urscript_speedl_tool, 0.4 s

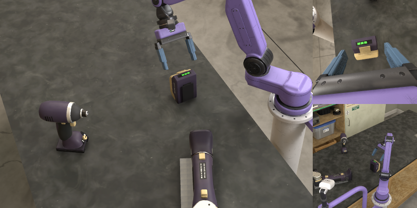R -11 1193 1306, 24 79 -57, -92 -1 -39, 94. Camera 2290, -5 73 68, 100 7 0

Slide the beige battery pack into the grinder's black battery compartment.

speedl(in_tool([-0.003, -0.001, 0.022, 0.01, 0.01, 0.00]), a=5)
rq_move(0)
